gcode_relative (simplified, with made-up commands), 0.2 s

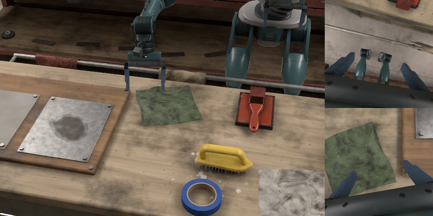R 667 -411 911, 42 8 -90, 23 -97 1, 110. L 416 25 1058, 0 0 -100, 0 -100 0, 110. Camera 1872 -55 1902, -73 -18 -66, -22 98 -2

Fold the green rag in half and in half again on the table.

T1 G91 G1 X-2.6 Y-4.1 Z-0.8 A0.5 B1.3 C5.4 S109.5
